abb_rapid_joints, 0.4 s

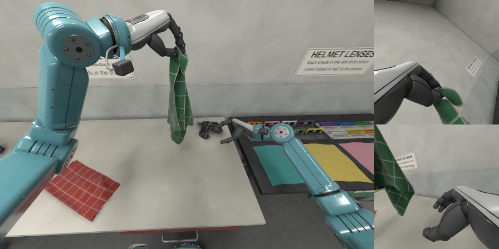R joints 26 33 -18 95 81 -55 15, 510 -148 1078, -9 79 -60, 97 20 12, 52, tips 15 14 125, 21 80 125, 4 82 125. L joints 67 21 -29 117 49 -67 20, 500 22 1411, 52 -53 -67, -47 48 -74, 0, tips 12 -44 122, 19 -54 125, 3 -55 125. Torso joints 436. Base. Head 0 42. Camera 115 0 1500, 74 0 -67, 0 -100 0
T_ROB_R: MoveAbsJ [26.1,33.3,-17.5,94.9,81.4,-55.2,14.8], vmax, fine, tool0;
T_ROB_R: g_MoveTo 51.8;
T_ROB_R: Set_thumb [15.1,13.9,124.5];
T_ROB_R: Set_index [21.4,79.8,125.1];
T_ROB_R: Set_middle [3.8,81.6,125.1];
T_ROB_L: MoveAbsJ [67.2,21.4,-28.6,117.1,48.6,-67.0,20.4], vmax, fine, tool0;
T_ROB_L: g_MoveTo 0.0;
T_ROB_L: Set_thumb [12.1,-44.2,122.1];
T_ROB_L: Set_index [19.2,-54.4,125.2];
T_ROB_L: Set_middle [3.4,-55.2,125.3];
Set_torso [436.3];
Set_base [0.0,0.0,0.0];
Set_head [0.0,42.1];

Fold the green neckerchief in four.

T_ROB_R: MoveAbsJ [22.4,25.4,-14.5,87.1,91.5,-51.9,8.9], vmax, fine, tool0;
T_ROB_R: g_MoveTo 50.2;
T_ROB_R: Set_thumb [15.1,13.8,124.0];
T_ROB_R: Set_index [21.4,79.5,126.1];
T_ROB_R: Set_middle [3.9,79.6,125.1];
T_ROB_L: MoveAbsJ [67.1,22.3,-27.3,114.1,56.6,-63.7,14.2], vmax, fine, tool0;
T_ROB_L: Set_thumb [18.2,-67.2,111.0];
T_ROB_L: Set_index [19.8,-35.8,116.4];
T_ROB_L: Set_middle [4.5,-46.0,121.0];
Set_base [0.0,0.1,0.0];
Set_head [0.0,42.3];
